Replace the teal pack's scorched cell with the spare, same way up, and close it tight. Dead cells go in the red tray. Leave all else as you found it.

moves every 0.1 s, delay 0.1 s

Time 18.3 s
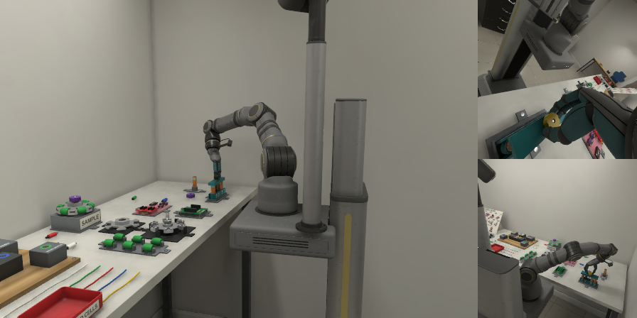C510 R475589657500600500509500400024t512520605i520556605m505557606e520525625

R500499500500553500500t500491500i500512500m500510500
R500498500500562500500t500493500i500510500
R500498500500565500500i500505500
R500499500500566501500
R500499500500567501500
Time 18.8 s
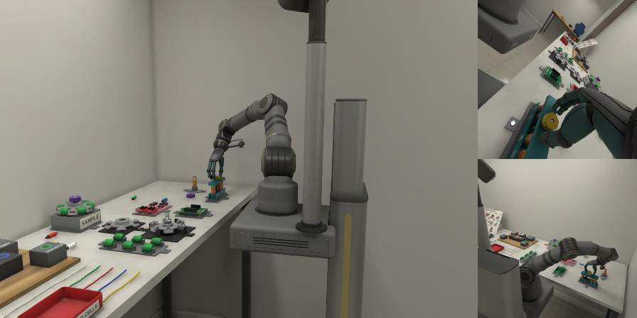C510 R475588657501600500433501425043t512512605i520567605m505567606e533513616

R500499500500567501500
R500500500500567500500
R501500500500567500500
R501501500500566500500
R501501501500561500500
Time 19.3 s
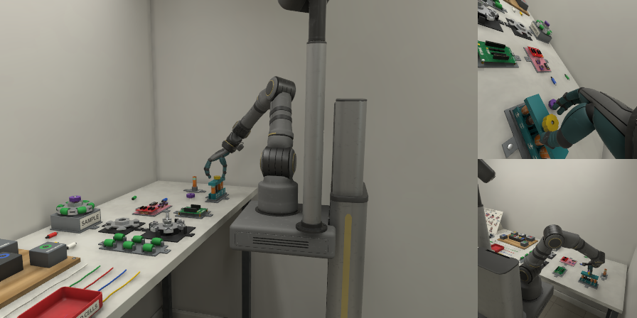C510 R475588656500600500400500503043t512511605i520567605m505567606e534501600

R501501500500556499500
R500500501501549500500
R499499500501540500500
R498498501501532501500
R498498500501528501500
